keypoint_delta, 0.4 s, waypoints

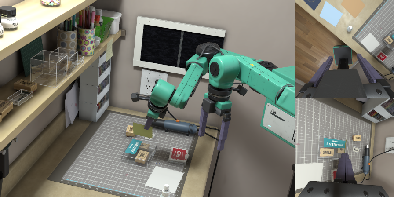R 86 844 1631, -14 85 50, 23 -47 86, 0. L 262 694 1291, 0 100 0, -53 0 85, 80. Camera 981, 4 41 91, 99 -10 0

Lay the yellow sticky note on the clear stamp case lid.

R502524504499500501499500501 L500500500500500500500500500
